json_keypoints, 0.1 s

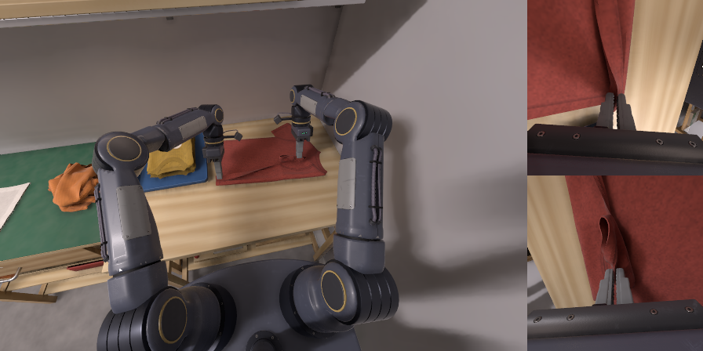R 549 -231 851, -42 2 -91, 91 -5 -42, 4. L 506 90 834, -50 3 -87, -86 5 50, 5. Base. Head -9 54. Camera 46 -11 1451, 57 -9 -82, -15 -99 0
{"right": {"points": [599.5, -233.9, 960.3, 538.5, -230.6, 856.3, 560.0, -231.8, 846.4]}, "left": {"points": [565.6, 86.8, 938.2, 495.0, 90.8, 840.4, 516.5, 89.5, 828.0]}, "base": [0.0, 0.0, 0.000], "head": [-0.149, 0.950]}

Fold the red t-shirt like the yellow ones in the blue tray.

{"right": {"points": [585.8, -232.9, 967.4, 523.3, -229.5, 864.1, 547.2, -230.9, 853.1]}, "left": {"points": [561.6, 86.3, 939.4, 490.3, 90.3, 842.1, 513.1, 89.0, 828.9]}, "base": [0.1, -0.2, 0.000], "head": [-0.152, 0.948]}
